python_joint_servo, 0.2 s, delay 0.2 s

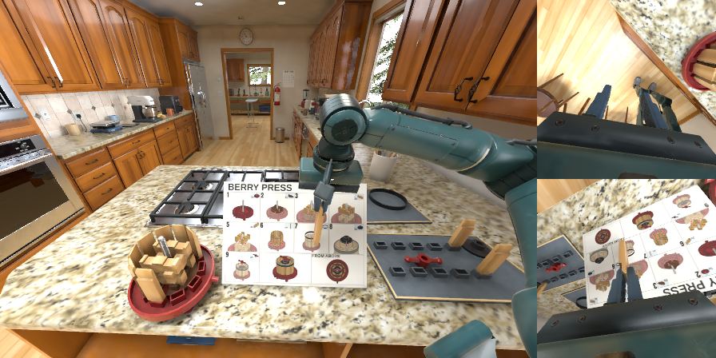R joints 108 59 -84 123 95 -103 -89, 397 -250 273, 22 -13 -97, 47 89 -1, 6. L joints 107 80 -84 105 -81 112 -145, 377 424 271, -1 2 -100, 15 -99 -2, 52. Torso joints 486. Base. Camera 116 -29 526, 83 -28 -48, -31 -95 0
right.servo_j([1.890, 1.026, -1.474, 2.145, 1.653, -1.806, -1.553])
right.gripper.move(0.006)
left.servo_j([1.866, 1.390, -1.473, 1.830, -1.422, 1.949, -2.526])
left.gripper.move(0.052)
torso.move(0.486)
base.move(0.000, 0.000, 0.000)

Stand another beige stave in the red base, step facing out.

right.servo_j([1.821, 0.695, -1.493, 2.026, 1.600, -1.680, -1.660])
right.gripper.move(0.000)
left.servo_j([1.865, 1.390, -1.474, 1.828, -1.422, 1.948, -2.527])
